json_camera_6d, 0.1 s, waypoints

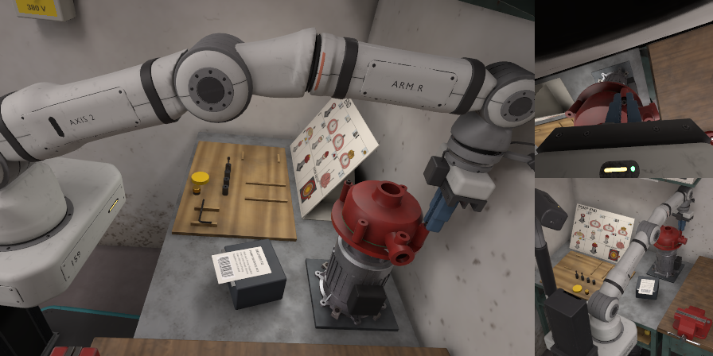R 281 73 549, -11 81 58, -18 56 -81, 9. Base. Camera 637, 11 -81 -58
{"arm": {"position": [0.281, 0.073, 0.549], "rotation": [0.978, 0.192, -0.084, -0.179, 0.559, -0.809], "gripper": 0.009}, "base": [0.000, 0.000, 0.000]}

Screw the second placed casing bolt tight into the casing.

{"arm": {"position": [0.279, 0.076, 0.545], "rotation": [0.652, 0.494, -0.575, -0.750, 0.314, -0.582], "gripper": 0.000}, "base": [-0.001, 0.000, 0.000]}
